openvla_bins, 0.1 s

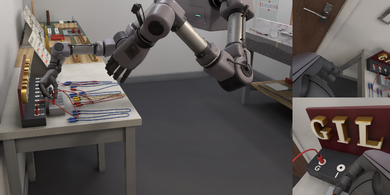R -427 -2 1697, 44 86 -24, -87 36 -34, 0, tips 15 38 124, 21 54 124, 5 43 73, -11 40 64, -27 37 58. L -71 -124 1178, -9 13 99, 76 -64 15, 96, tips 15 12 123, 26 -105 124, 5 -106 125, -16 -106 122, -40 -102 103. Base. Camera 648, 0 -94 -34

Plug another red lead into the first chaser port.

129 130 129 128 128 128 0 127 123 130 128 132 131 128 128 127 128 128 127 128 128 127 128 128 128 128 128 128 255 128 128 128 128 128 128 128 128 128 128 128 128 128 128 128 128 128 128
